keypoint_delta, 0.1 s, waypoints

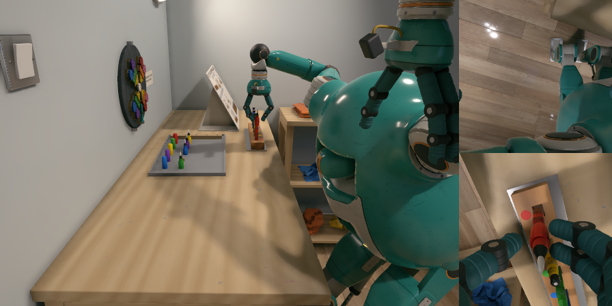R 111 311 1226, 1 100 0, -97 1 26, 23, tips 0 -20 145, 12 19 146, -12 20 146. L 238 132 433, 0 100 0, -25 0 97, 126, tips 0 75 145, 12 -74 147, -12 -74 147. Base. Camera 441, 0 35 94, 100 0 0

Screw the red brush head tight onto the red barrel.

R501500501505500516494500486t500500500i500501500m500500500 L500500500500499501500500501 B500500500
